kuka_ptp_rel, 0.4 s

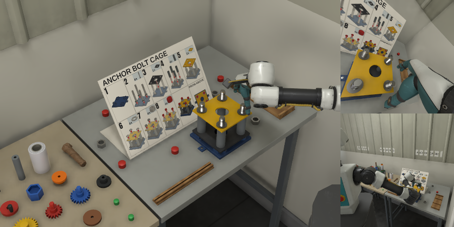R joints -7 56 100 16 -78 74, 386 -590 184, -2 -7 -100, 47 -88 5, 96, tips 17 -11 123, 23 104 125, 6 102 125, -10 40 66, -21 39 59. Torso joints 456. Base. Camera 261 690 1237, 22 -72 -66, -96 -27 -2

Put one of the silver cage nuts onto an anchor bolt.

PTP_REL {A1 -0.77, A2 0.90, A3 1.23, A4 0.72, A5 0.12, A6 0.25}
GRIP(80.3)
SET_thumb({thumb_x -1.9, thumb_y 13.5, thumb_z 1.1})
SET_index({index_x 0.5, index_y -13.0, index_z 1.6})
SET_middle({middle_x -0.3, middle_y -9.0, middle_z 0.7})
